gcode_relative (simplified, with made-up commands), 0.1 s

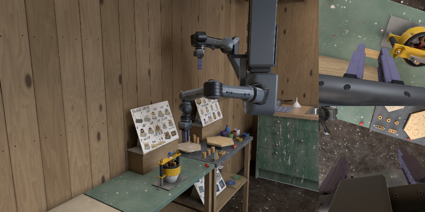R 392 4 693, 0 0 -100, 0 -100 0, 94. L 477 218 235, -1 -1 -100, 38 93 -1, 27. Base. Camera 333 1899 774, 18 -97 -18, -98 -18 -2

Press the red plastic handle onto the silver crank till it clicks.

M100 (base) -20.5 4.5 -2.2
